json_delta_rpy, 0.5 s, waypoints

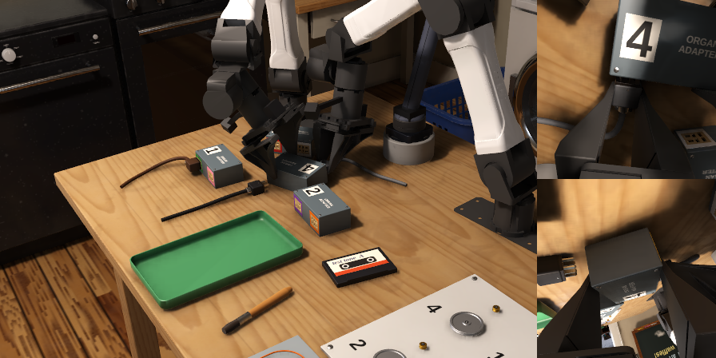R 250 -84 34, -33 50 -80, -94 -28 21, 62. L 185 -34 30, 27 8 -96, 22 -98 -2, 24. Camera 938 919 682, -48 -73 -49, -81 58 -7

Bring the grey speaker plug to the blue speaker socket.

{"right": {"position": {"x": 1.6, "y": -0.3, "z": -0.3}, "rotation": {"roll": -0.3, "pitch": -0.1, "yaw": -0.3}, "grip": 0.77}, "left": {"position": {"x": 3.0, "y": 0.6, "z": 1.9}, "rotation": {"roll": -0.2, "pitch": -0.4, "yaw": 2.0}, "grip": 0.19}}
